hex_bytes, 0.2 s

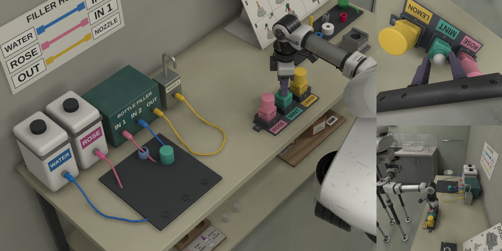R 208 1332 1447, 0 100 -1, -5 -1 -100, 38. Base. Camera 1426, -5 72 70, 100 7 0

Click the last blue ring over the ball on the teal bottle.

7DC8137088027FF7B8939800800800
